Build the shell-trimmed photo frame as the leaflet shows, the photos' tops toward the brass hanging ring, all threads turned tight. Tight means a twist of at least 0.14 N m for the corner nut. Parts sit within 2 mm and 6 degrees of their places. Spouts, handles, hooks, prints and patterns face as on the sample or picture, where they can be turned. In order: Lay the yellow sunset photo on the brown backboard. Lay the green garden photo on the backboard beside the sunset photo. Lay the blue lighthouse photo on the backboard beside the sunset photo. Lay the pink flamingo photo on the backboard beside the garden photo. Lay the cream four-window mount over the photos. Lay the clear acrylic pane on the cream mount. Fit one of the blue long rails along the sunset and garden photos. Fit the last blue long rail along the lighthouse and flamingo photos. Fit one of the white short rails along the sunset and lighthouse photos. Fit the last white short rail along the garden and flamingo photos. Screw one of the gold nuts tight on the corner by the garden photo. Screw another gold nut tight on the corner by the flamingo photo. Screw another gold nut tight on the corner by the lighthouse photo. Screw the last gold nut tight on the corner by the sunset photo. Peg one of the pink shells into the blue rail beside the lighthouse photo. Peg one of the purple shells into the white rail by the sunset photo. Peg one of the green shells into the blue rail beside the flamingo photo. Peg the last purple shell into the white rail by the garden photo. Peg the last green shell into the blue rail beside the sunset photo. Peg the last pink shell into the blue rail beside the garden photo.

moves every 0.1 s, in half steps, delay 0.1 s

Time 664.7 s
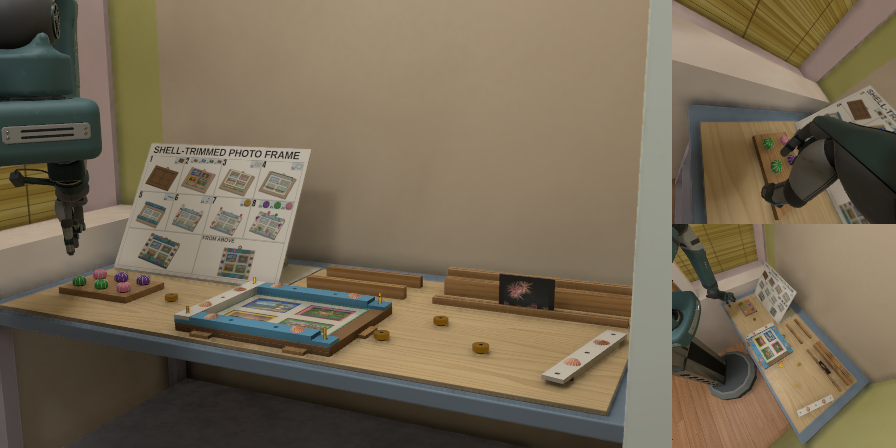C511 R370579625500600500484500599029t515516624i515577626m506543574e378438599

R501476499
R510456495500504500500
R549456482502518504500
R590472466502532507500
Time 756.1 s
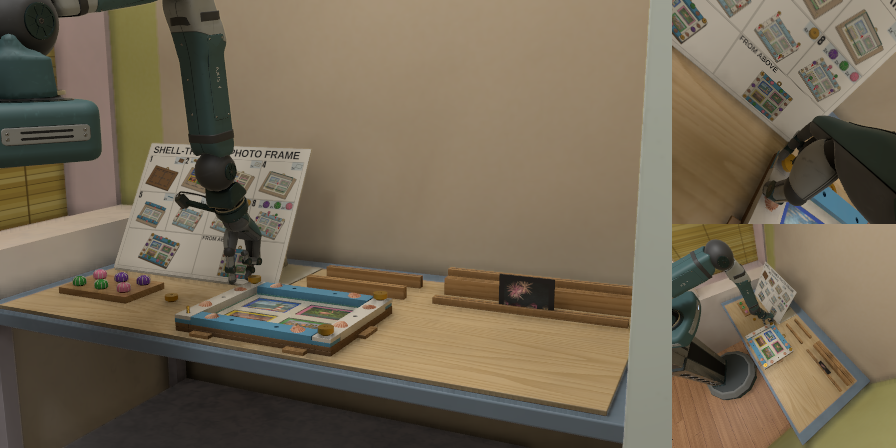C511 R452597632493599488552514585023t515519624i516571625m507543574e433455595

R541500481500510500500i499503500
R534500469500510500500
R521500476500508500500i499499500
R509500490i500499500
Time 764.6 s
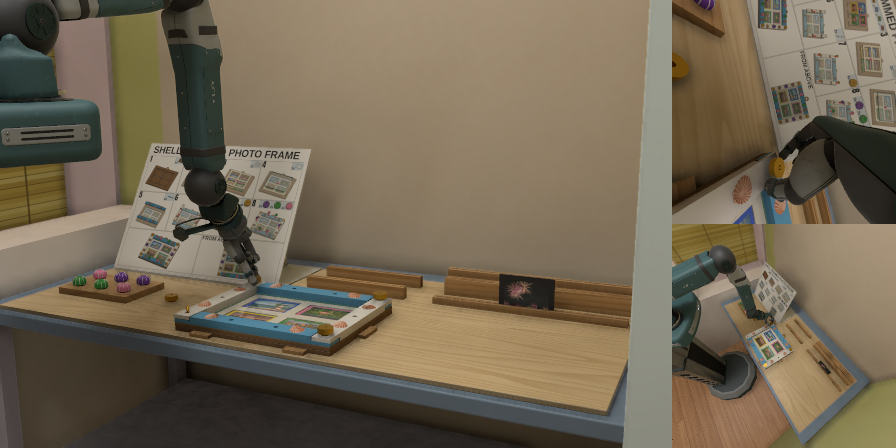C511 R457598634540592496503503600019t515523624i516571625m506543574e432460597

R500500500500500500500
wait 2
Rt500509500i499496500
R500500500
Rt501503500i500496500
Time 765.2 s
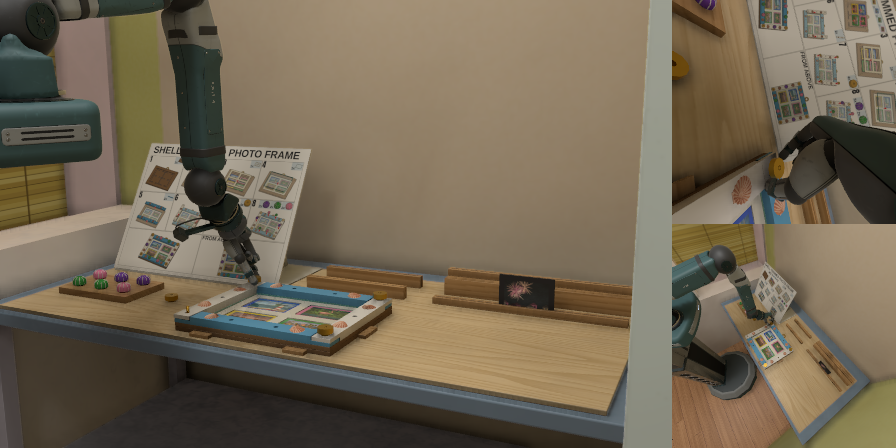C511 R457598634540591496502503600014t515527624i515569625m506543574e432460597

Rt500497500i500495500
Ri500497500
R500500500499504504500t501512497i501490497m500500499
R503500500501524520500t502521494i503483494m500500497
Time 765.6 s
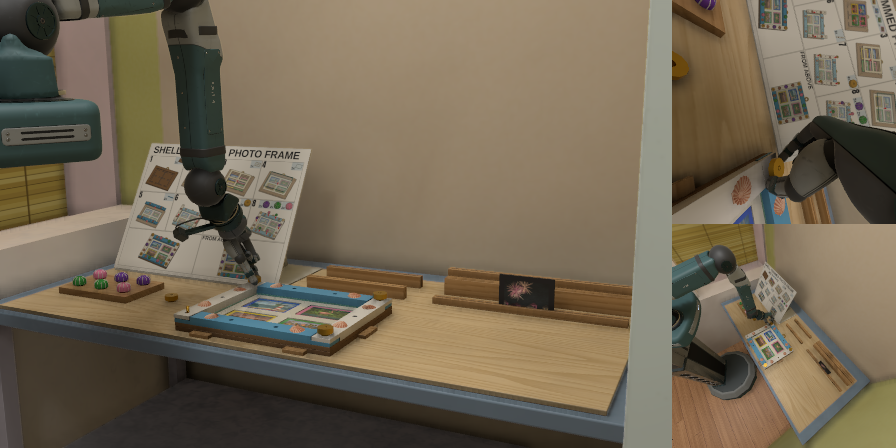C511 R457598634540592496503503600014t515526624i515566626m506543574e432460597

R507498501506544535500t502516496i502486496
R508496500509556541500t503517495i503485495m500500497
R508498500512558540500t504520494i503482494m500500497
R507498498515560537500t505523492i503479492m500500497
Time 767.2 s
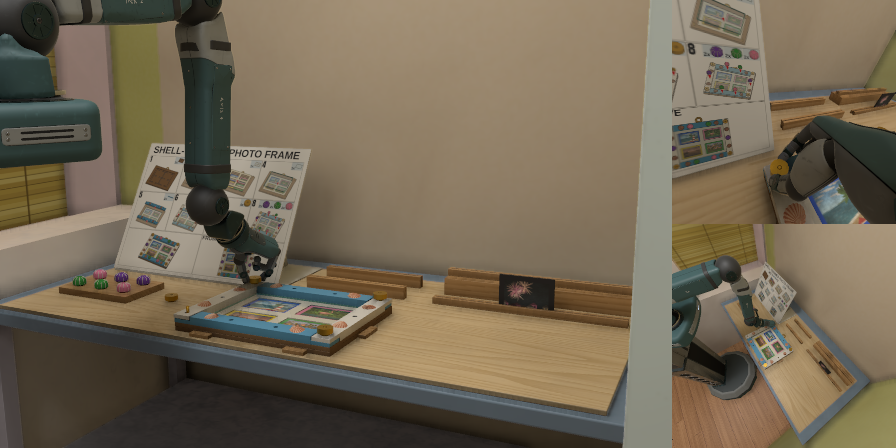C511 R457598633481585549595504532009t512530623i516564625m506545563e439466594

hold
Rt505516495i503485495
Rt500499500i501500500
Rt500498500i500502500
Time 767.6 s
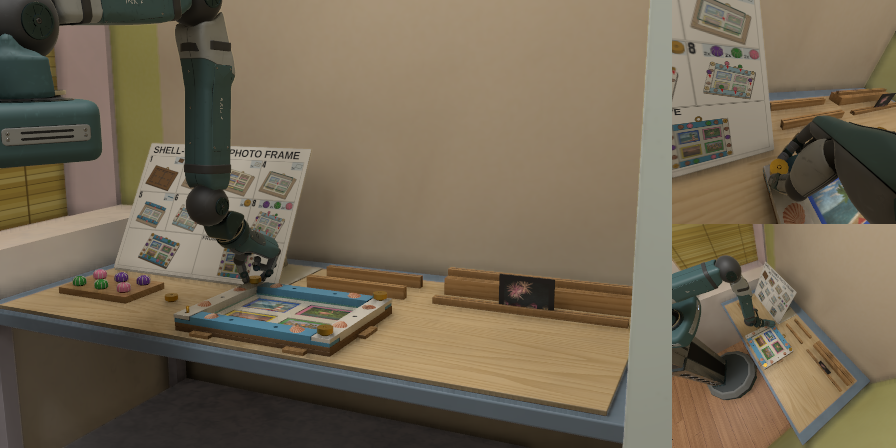C511 R457598633481585549595503532010t513529624i516564625m506545563e439466593

R501500499t500496500i500504500
Rt500492500i499507500m500499503
Rt501491500i499507500m500499507
Rt501494501i499504501m500498507
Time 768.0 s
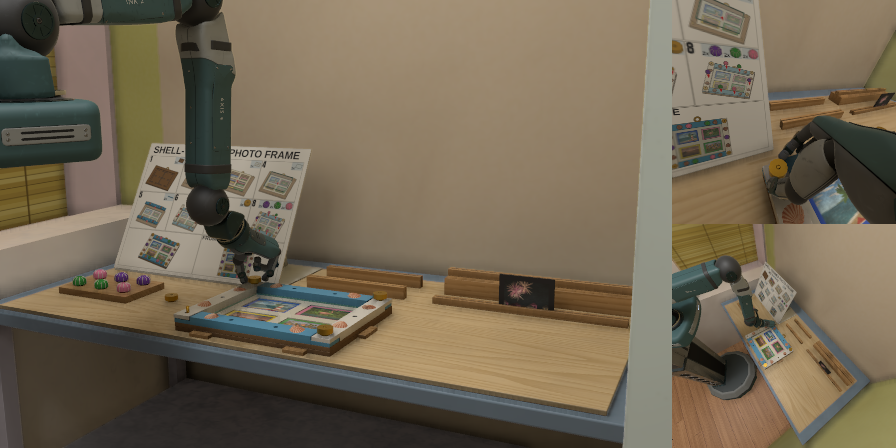C511 R457598633481585549595504532020t513522624i516570625m506544566e440466593

Rt501498501i499503501m500500506
Rm500500505
Rt501501500m500500502
Rm500500502
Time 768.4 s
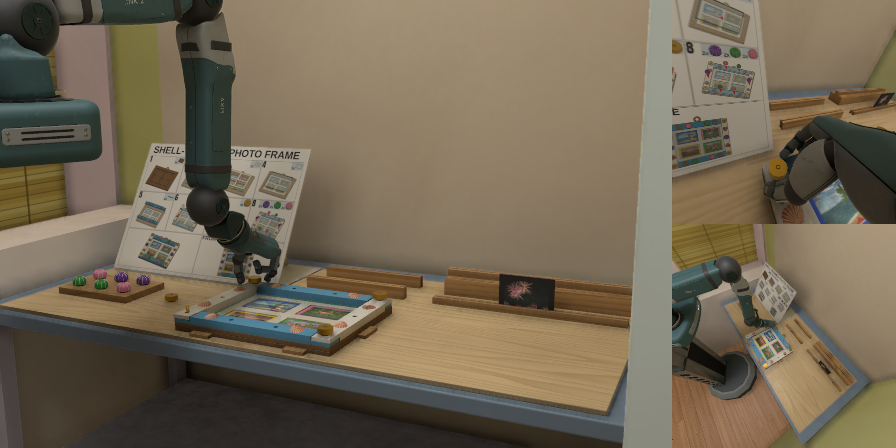C511 R458598633481585549595504531023t514520624i515573626m506543572e440466593

hold
R500490500
R500472500
R500452500
R500440500
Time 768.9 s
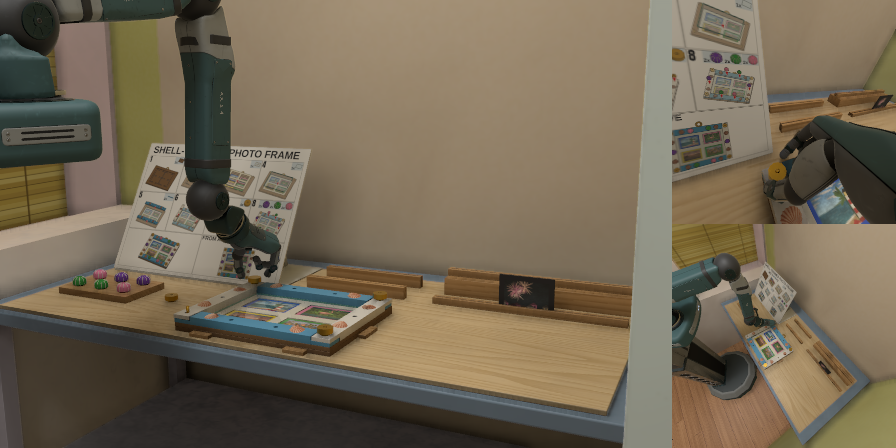C511 R458595633481585549595503531023t515520624i515573626m506543574e439464593

R492446500497492494500
R476466500491480486500
R463488502485470481500
R458502502482464478500
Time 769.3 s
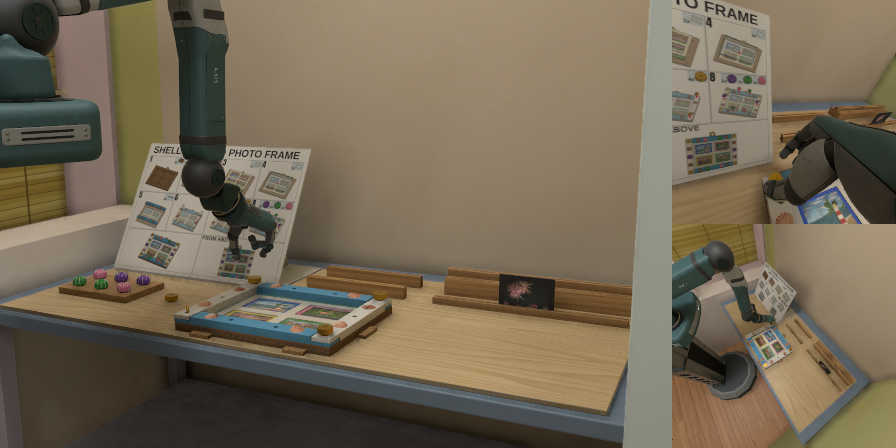C511 R454586633482589541590498543023t515520624i515573626m506543574e436453592

R456508501483462477500
R455508500483462477500
R453510501483460477500
R453510501485460475500
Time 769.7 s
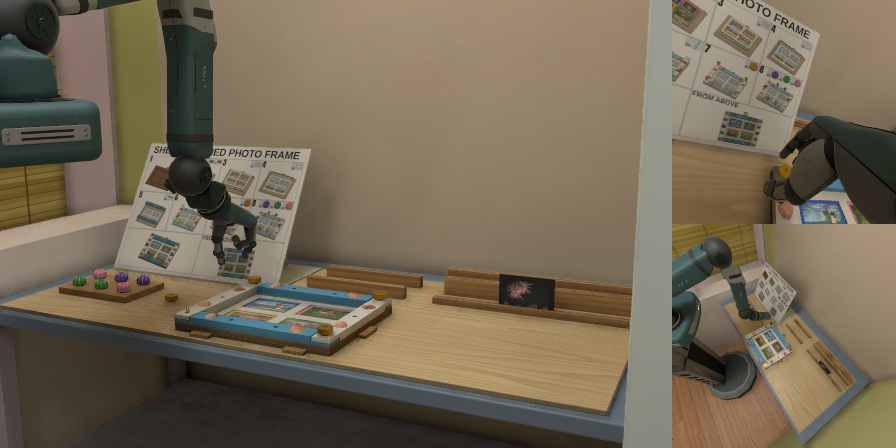C511 R445588632489596526574491567023t515520624i515573626m506543574e431453595

R453510501486460477500
R455508500486460477500
R455508500486460477500
R455510500486460477500
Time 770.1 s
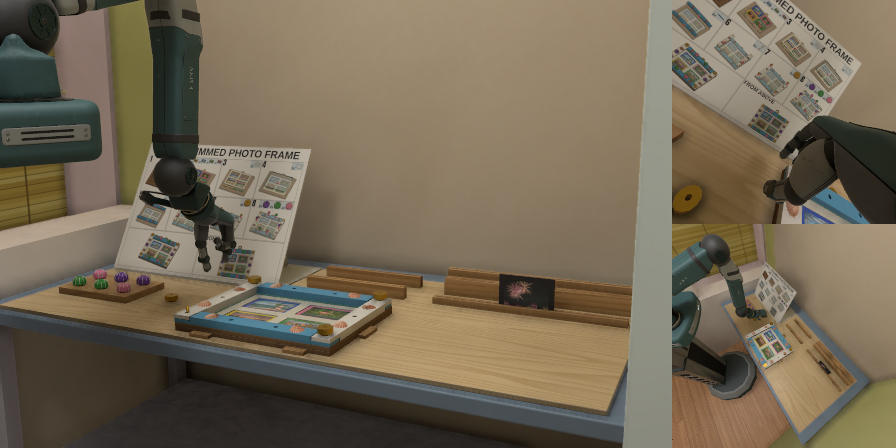C511 R437590631500599514550488586023t515520624i515573626m506543574e426453598

R455512500488460478500
R453510498489460477500
R455510497489460477500
R455510497489460477500
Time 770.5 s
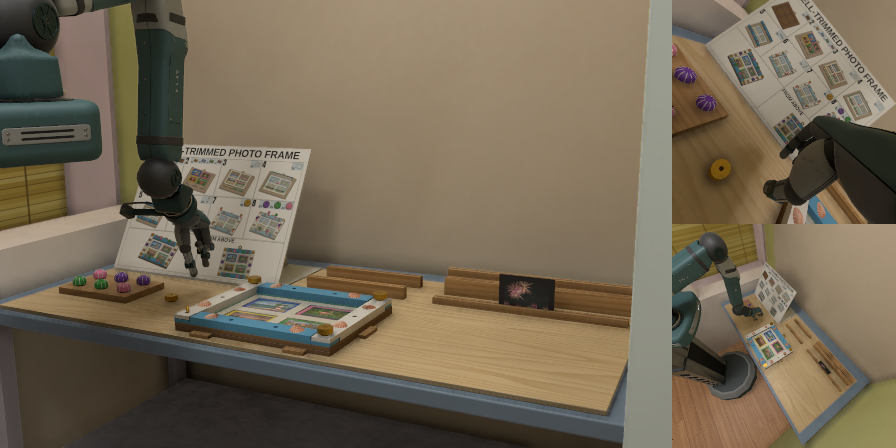C511 R428592630514599507521490597023t515520624i515573626m506543574e419454601

R456510498489460477500
R456510498490458475500
R456510498492460476500
R457510497493462478500
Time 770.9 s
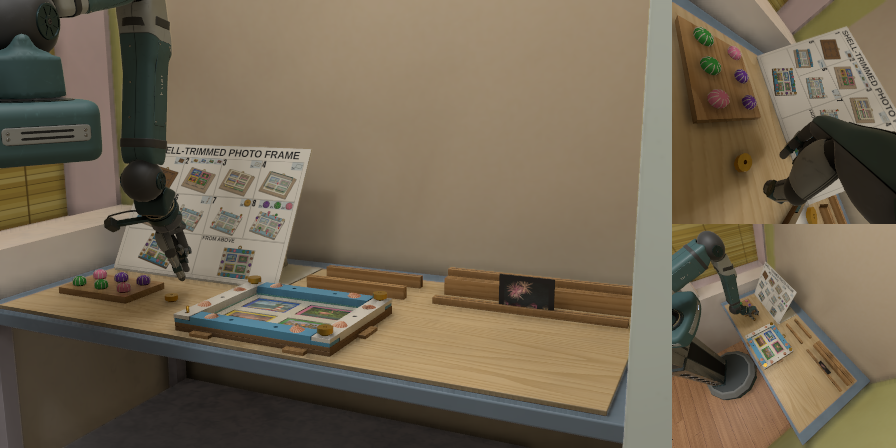C511 R420594630530595507491496599023t515520624i515573626m506543574e412456604

R466520496495470482500
R479534497497482489500
R490534499498492496500
hold
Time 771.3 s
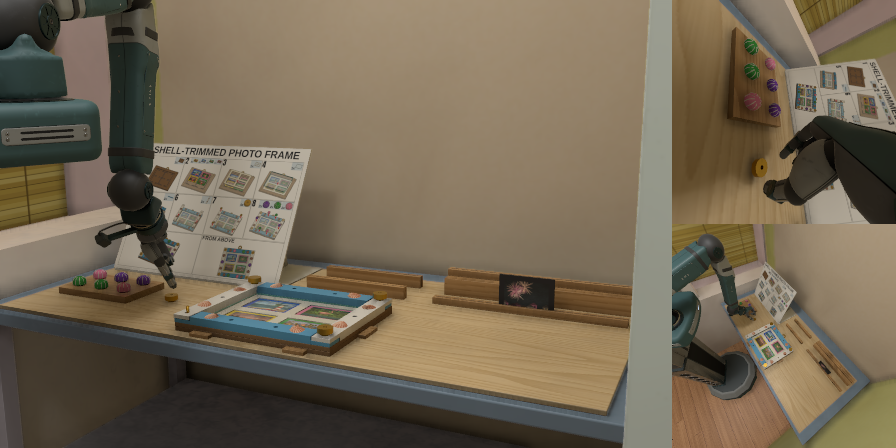C511 R416599629537592509476500597023t515520624i515573626m506543574e409461606

R499504499
hold
R500500500
R500506500
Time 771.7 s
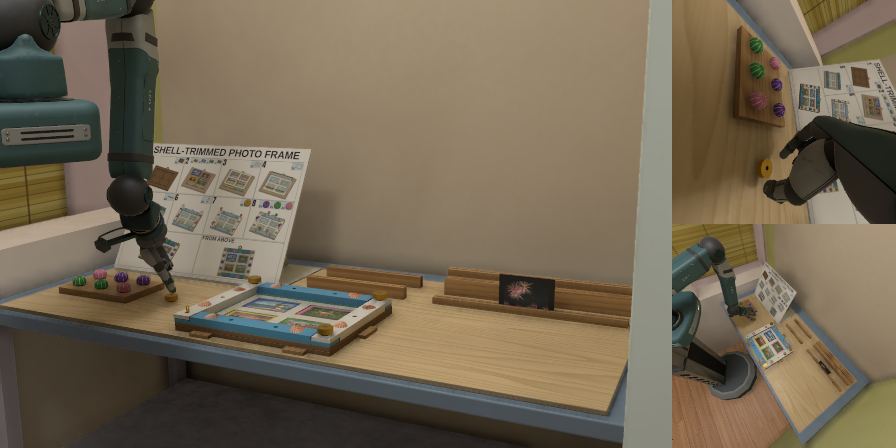C511 R415600629537592509475500597023t515520624i515573626m506543574e409462606

R500518500
R500526500
R500528500
R500520500
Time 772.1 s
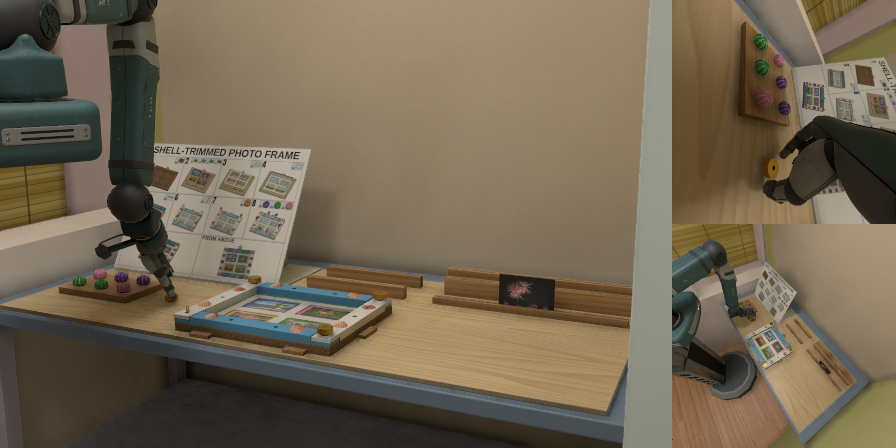C511 R415604629537592509476500597023t515520624i515573626m506543574e409467607

R500510500
hold
hold
Rt500505500i500493499
Ri500493500
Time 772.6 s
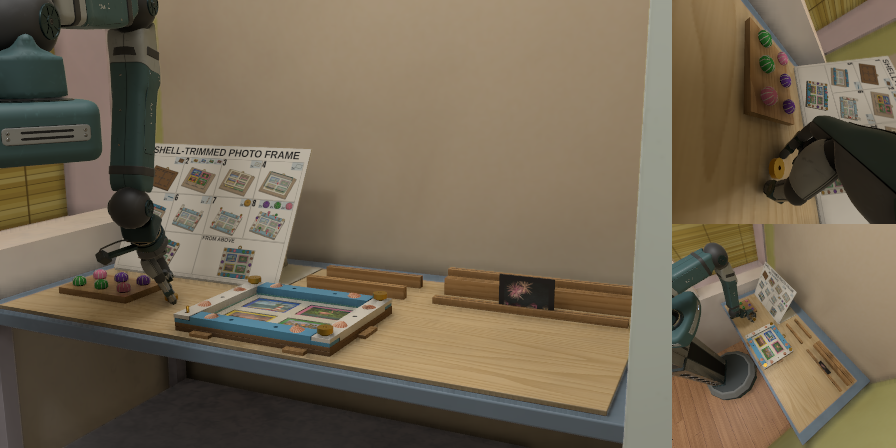C511 R415606629537592509476500597022t515521624i515573626m506543574e409468607

hold
Rt500504500i500495500
Rt500504500i500493500
Rt500504500i501493500
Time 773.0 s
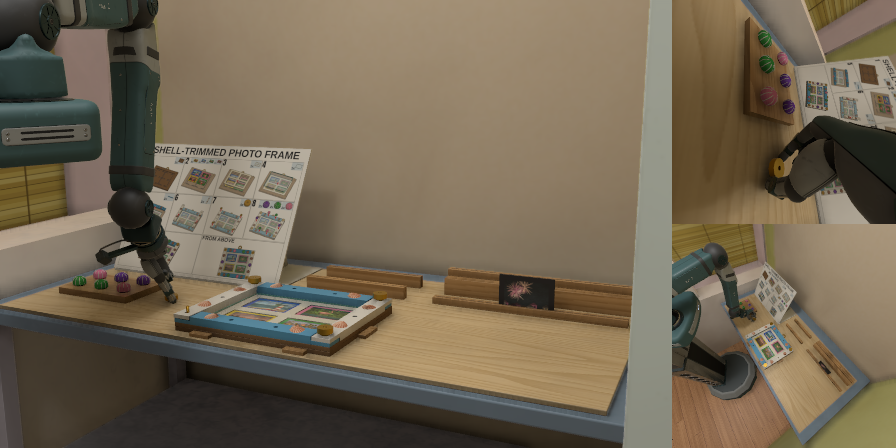C511 R415606630537592510476500597014t515526624i515567626m506543574e409468607

Rt501501500i501496499
Rt501506498i502492497m500500499
Rt501512497i502488496m500500497
Rt501510497i501491497
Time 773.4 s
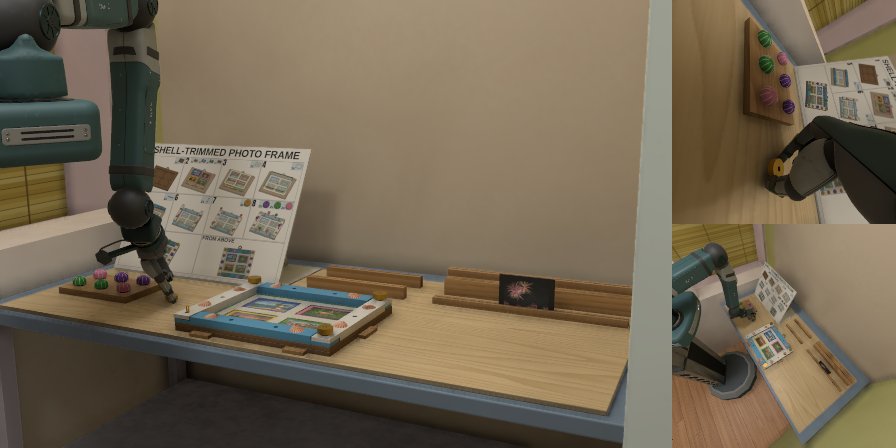C511 R415606630537592510476500597012t515526624i516563626m506543574e409468607

Rt500505499i500495499m500500497
Rm500500497
Rt501505499m500500497
Rt501506499m500500497
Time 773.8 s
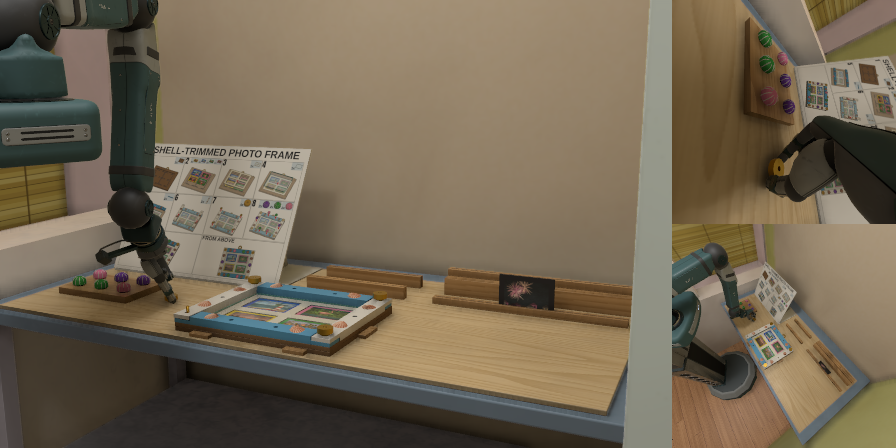C511 R415606629537592509476500597011t515527624i515563626m507543570e409468608

hold
Rm500501498
hold
R501502501
hold
Rm500500499
Rt501508498i501493498
Rt501510498i501492498m500500498
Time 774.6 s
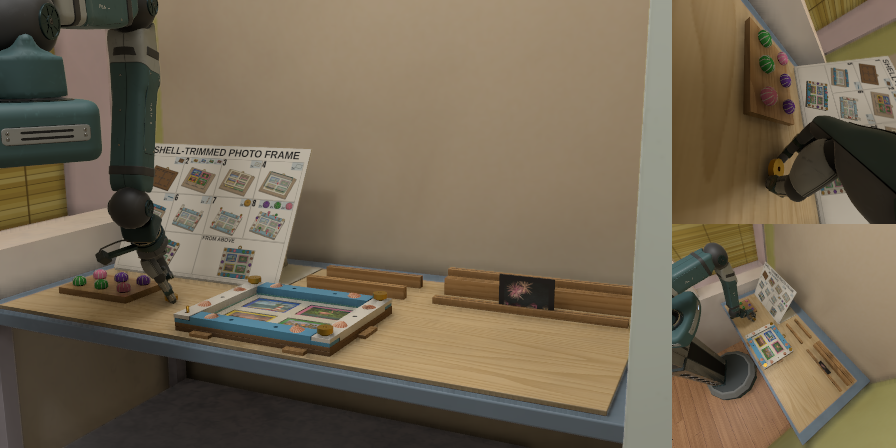C511 R415606630537592509476500597012t515527624i515563626m507544565e409468607

R503498500t501512497i501490497
R503480500t502513497i502489497
R504462493t501511497i501490497m500501499
R515454460500506500500t501507498i501494498
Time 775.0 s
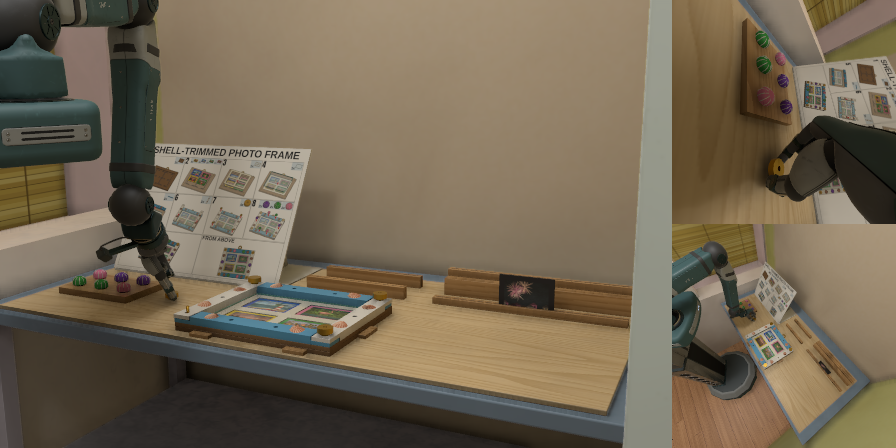C511 R416602629537592509476500597011t515527624i515563625m507545564e409464607

R530458425500514500500t501505499i501495499
R541466397500520500500t501506499m500499501
R548472384500524500500t501507498i501493498
R550476378500528500500t501509498i501491497m499500500
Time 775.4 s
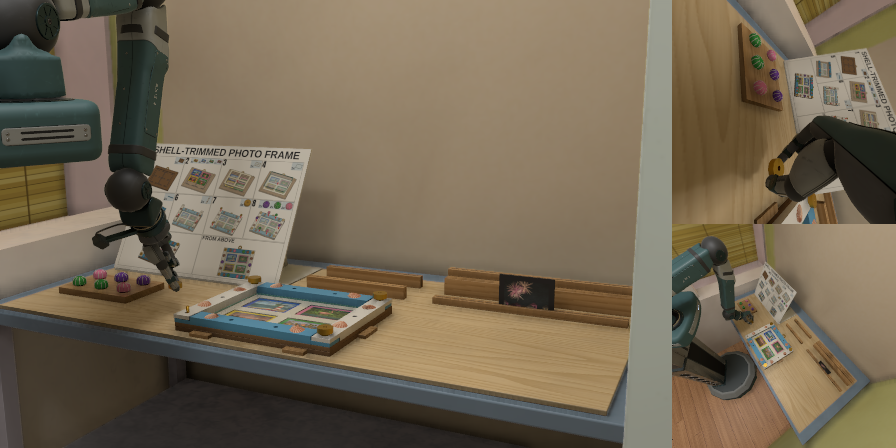C511 R423594610538593505488500599012t515527624i515564626m507544564e418460603

R549478380500532500500t501510498i502490497m500501499
R543484396500530500500t501511497i502489497
R535494419499524499500t501513497i502488497
R523508451499514499500
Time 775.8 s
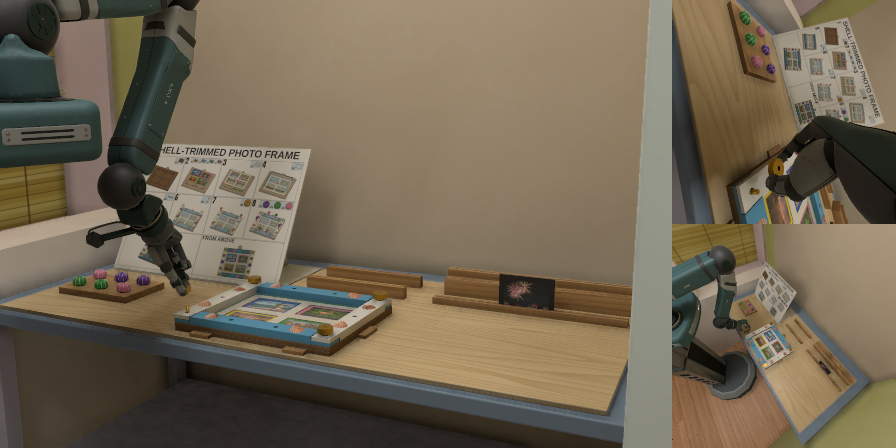C511 R431591589537593497508499600011t515528624i516563625m507545563e433463597

R510518480499506499500i501488496
R504516496500502500500t501508498i500492497
Rt501505499i500495498
Rt501505499m500499501
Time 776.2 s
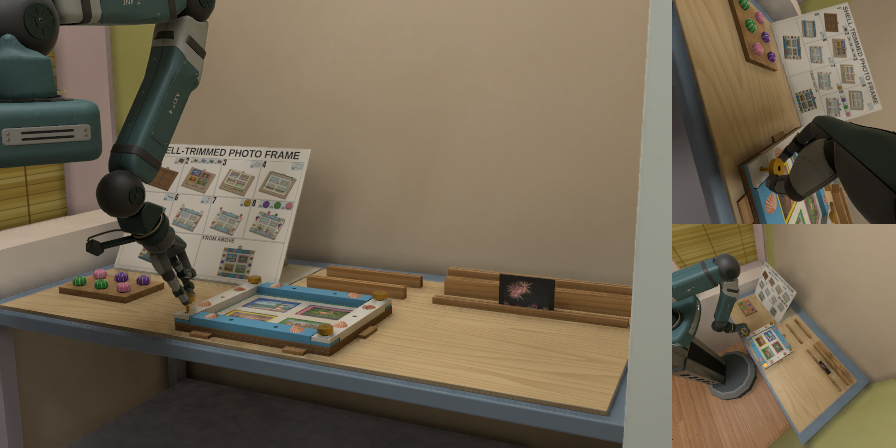C511 R432594586538593496511500599012t515528624i515563625m507545563e436466596

Ri501495499
Rm500499502
hold
R500500497
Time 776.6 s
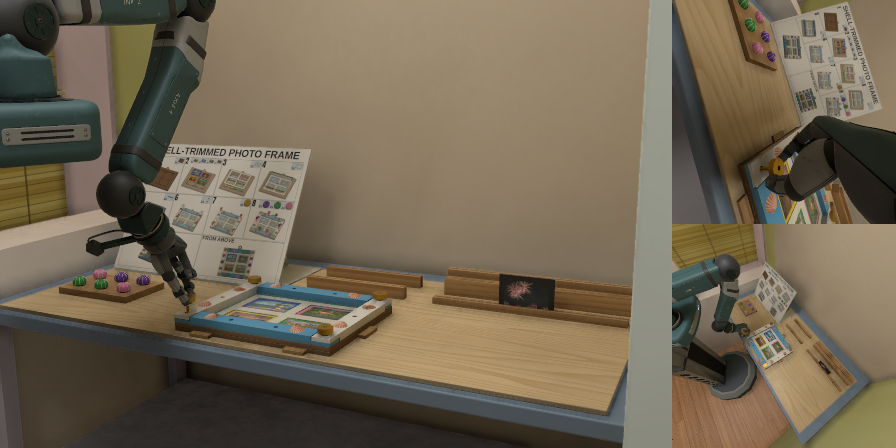C511 R432594586538593496511500599012t516527624i515564625m507544565e436466596

R500504497
R499508499
R500510500
R500508500
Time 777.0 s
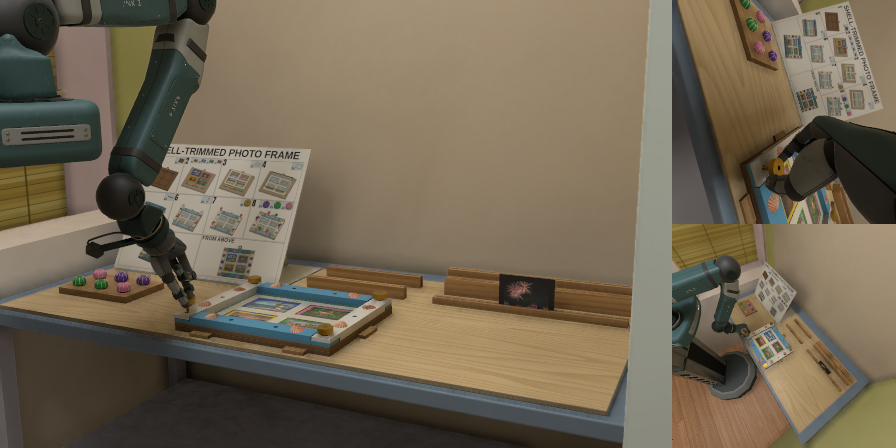C511 R432595586538593496511500599011t516527624i515564625m507544565e436468596

hold
R500504500
hold
hold
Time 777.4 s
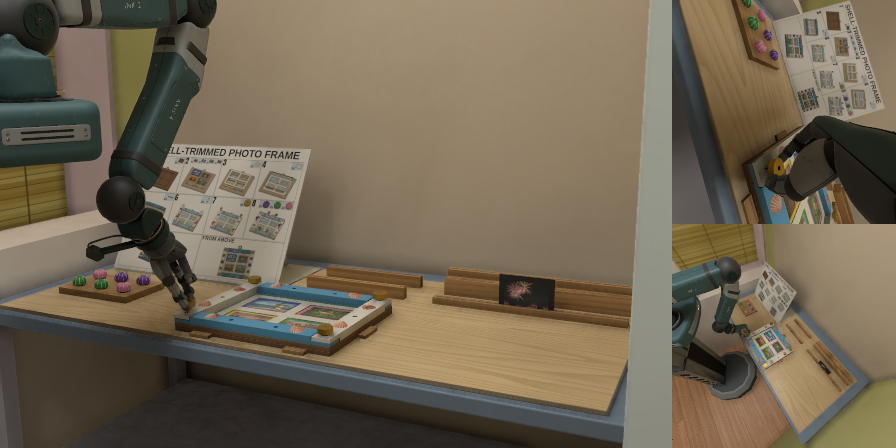C511 R432596586538593496511500599011t516527624i515564625m507544565e437469596

hold
R500502500
R500506500
R501508499
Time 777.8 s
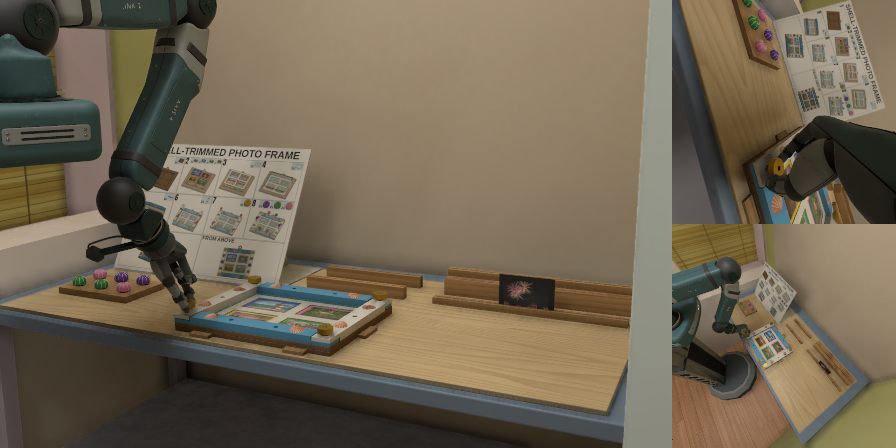C511 R432596586538593496511500599011t516527624i515564625m507544565e437469596

R501506499500504503500
R504502501505524518500i500494499
R507498501509546535500
R508498500513560542500
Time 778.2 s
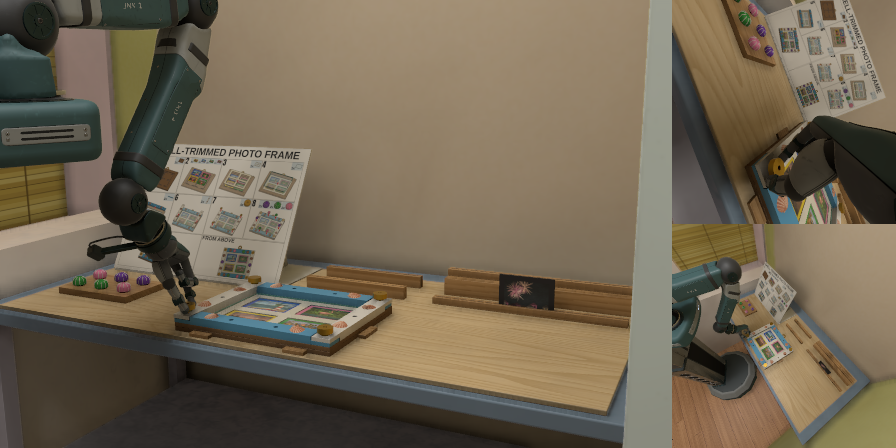C511 R432597586529595494522499598011t515527624i515563625m507544565e437469596

R508500500518562540500
R508500497522562536500
R507500495521558530500
R504500498515536519500t501508498i501493498m500501499
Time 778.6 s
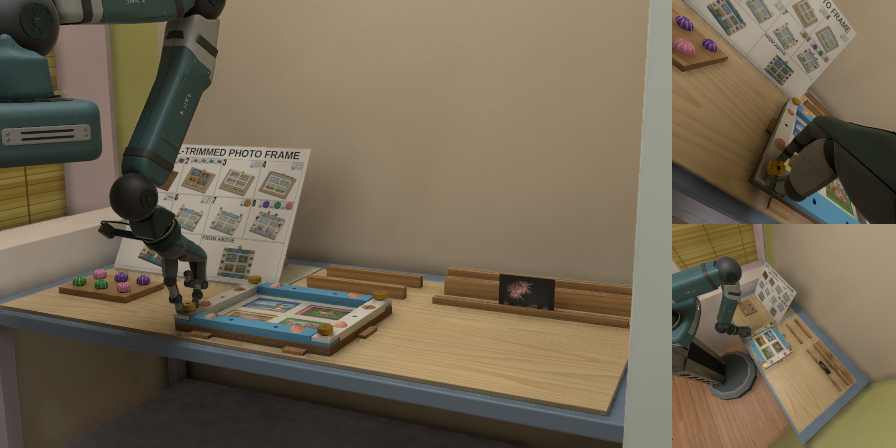C511 R433597586500600501562499579011t515527624i515563626m507544565e441466592

R503500500506514508500t501506499i501495499
hold
Rt502507498i501494498
R503500497t501506499i500495499
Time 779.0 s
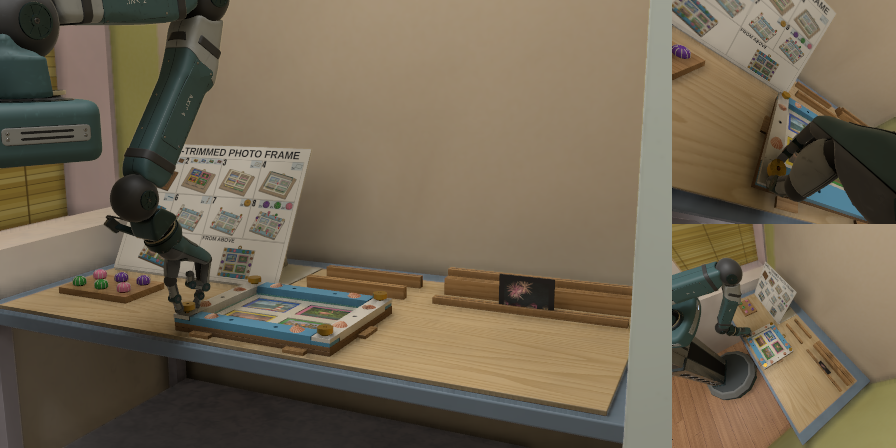C511 R433597586495600506570500571012t515527624i515563626m507545564e443466591

R505498483494502500500t500502500i500499500
R507494466487502502500t500499500i500501500
R492494458485498505500t499496500i500502500
R474496460485490505500t499493500i500504499
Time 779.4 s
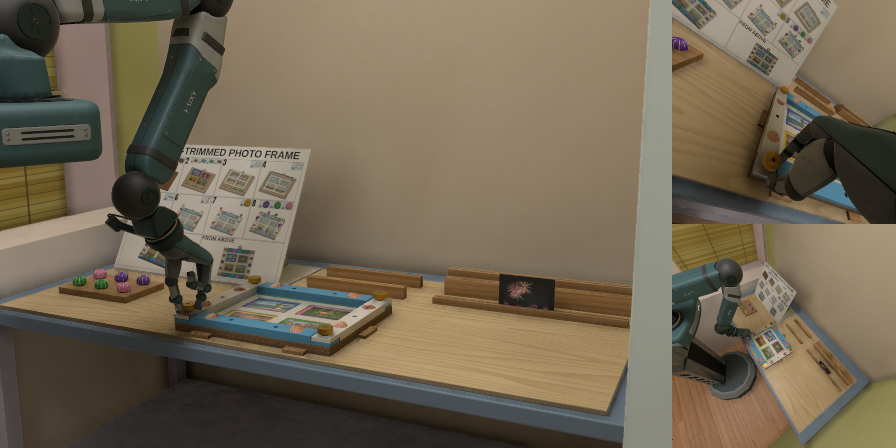C511 R434597582494600501571504571013t515527624i515565626m507545564e445465589

R456498477485480502500t500493500i501510499m500501503
R455498497486474504500i501511499m500499507
R467498522490476502500i501510500m499498508
R484500539496482502500i500510500m499499506
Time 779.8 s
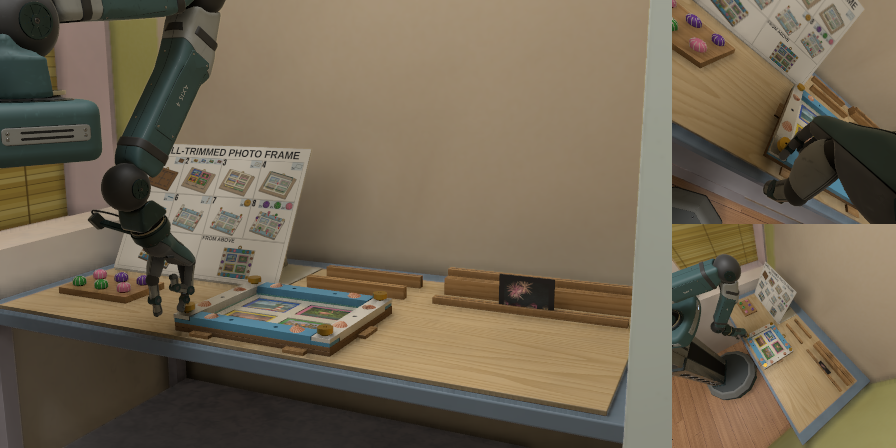C511 R425596578492599489559514580023t515520624i516571624m507544570e440462592

R507502544
R526502540500500500500i499510501m500500502
R539500519500508500500i498508501
R541500499500514500500
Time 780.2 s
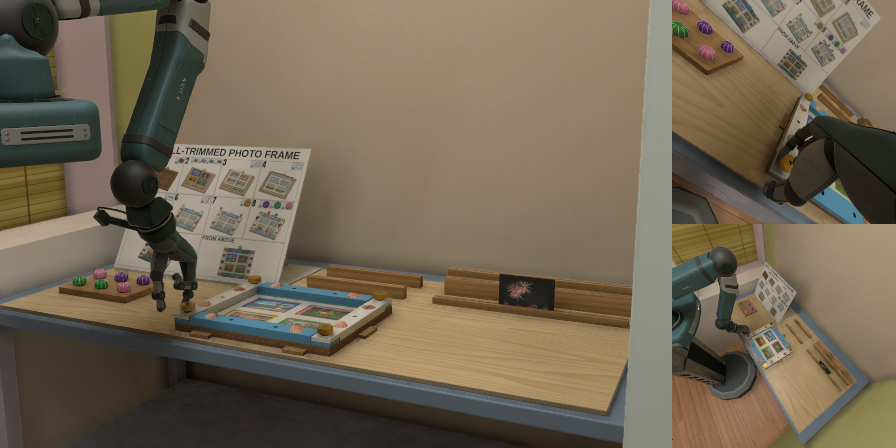C511 R429596585492599488557514581027t515519624i515580625m506544574e438458592

R530500479500516500500i500496500
R514500467501514499500i500494500
R495500461
R477500463500502500500i500497500
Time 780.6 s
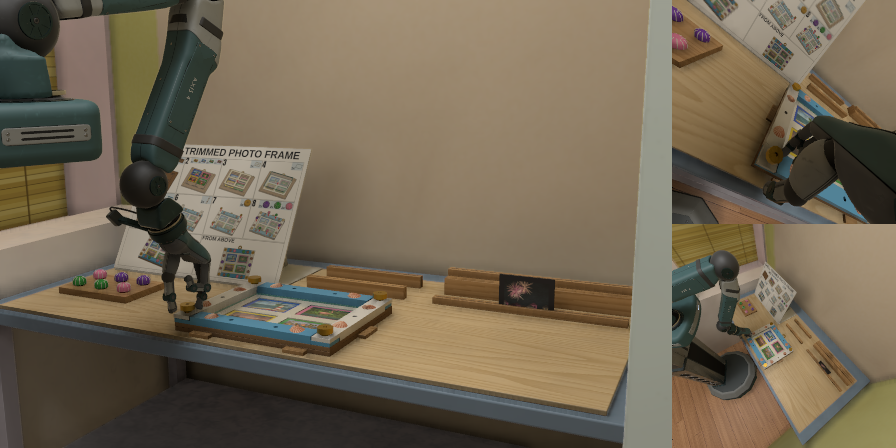C511 R432596579491599490564514575026t515519624i515577625m506543574e444460588

R464500481500494500500i500497500
R457500499500486500500i501496500
R469502526500482500500
R487502542500484500500
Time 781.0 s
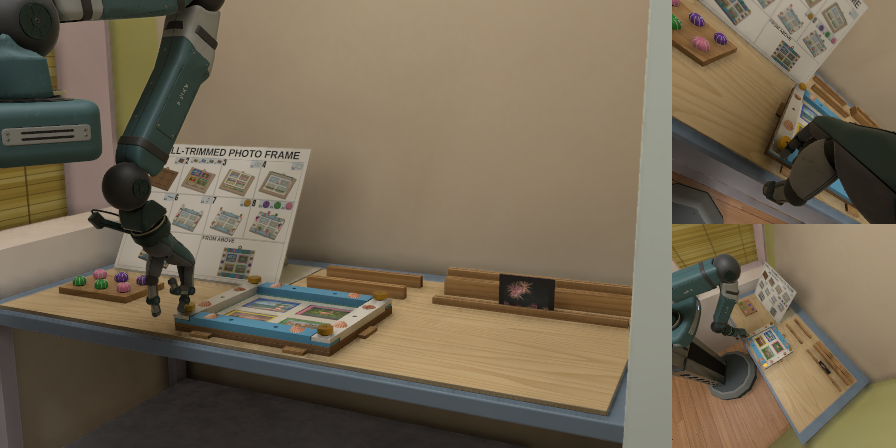C511 R425596577492599489560514579024t515519624i515572625m506543574e442463591

R508502545
R526500537500500500500i500504501
R538500521500508500500i499507501
R543500501500514500500i499506501
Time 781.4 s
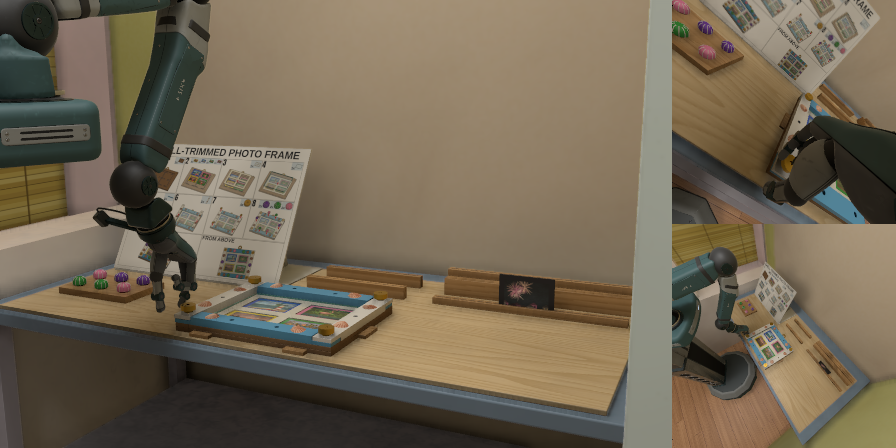C511 R428596585492599489557514581024t515519624i516573626m506543574e438458592

R530500479500516500500i498504500
R515500465500514500500i499501500
R495500461
R478502461i500498500
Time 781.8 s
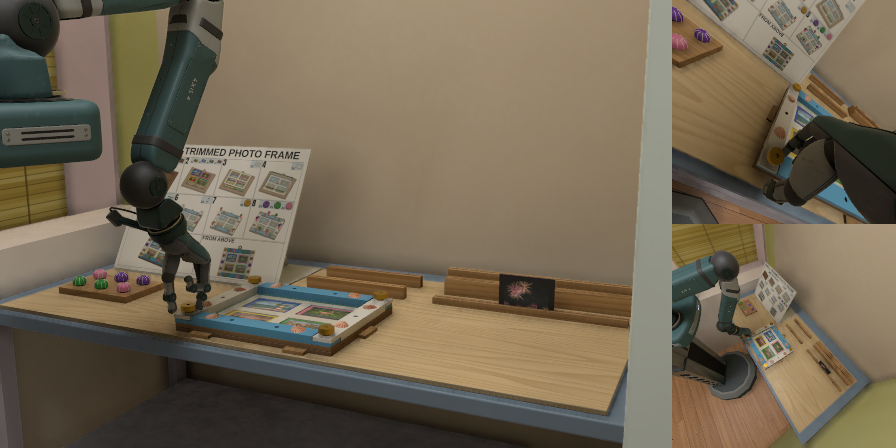C511 R432596579491599490564514575027t515519624i514579626m506543574e444460588

R463502478500494500500i500496499
R456500498500486500500i501494499
R466500526500482500500i502495500
R484502545500482500500
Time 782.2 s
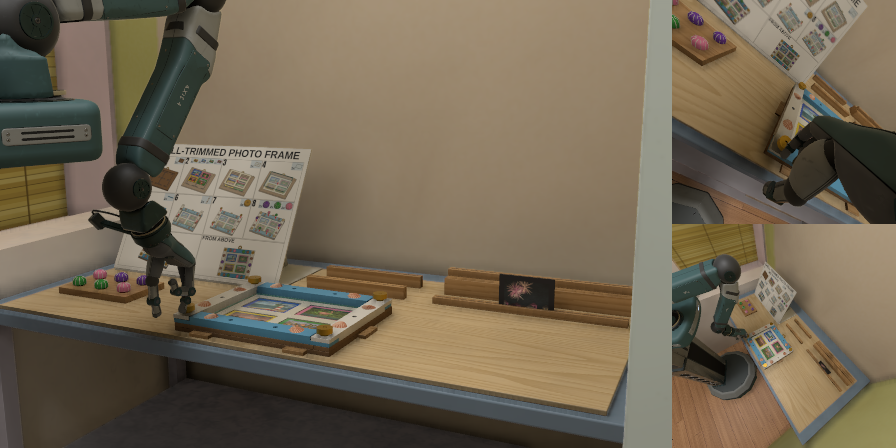C511 R425596577492599489559514580023t515519624i515571625m506543574e440463592

R508502548500490500500i501502501
R527502538500500500500
R538500521500508500500i499507501
R540500501500514500500i499506500
